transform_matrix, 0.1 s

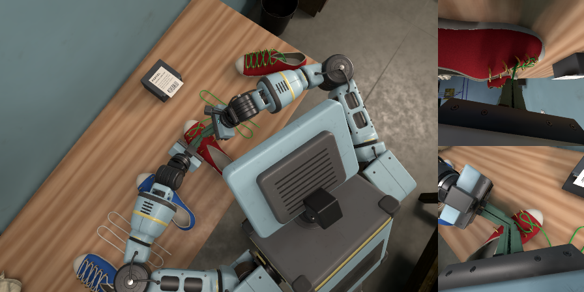R 531 54 135, 23 59 -77, 88 -47 -10, 3. L 536 85 105, 29 -77 -57, 95 19 23, 1. Base. Camera 321 182 1175, 14 -13 -98, -64 -77 1
right matrix: 0.421 0.877 0.234 0.531 0.651 -0.471 0.595 0.054 0.632 -0.098 -0.769 0.135; gripper: 0.003
left matrix: 0.065 0.955 0.291 0.536 0.612 0.192 -0.768 0.085 -0.789 0.228 -0.571 0.105; gripper: 0.001
base: 0.000 0.000 0.000

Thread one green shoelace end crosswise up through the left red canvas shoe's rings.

right matrix: 0.421 0.876 0.234 0.532 0.651 -0.472 0.595 0.054 0.632 -0.097 -0.769 0.135; gripper: 0.018
left matrix: 0.065 0.955 0.290 0.536 0.612 0.192 -0.767 0.085 -0.788 0.228 -0.572 0.105; gripper: 0.000
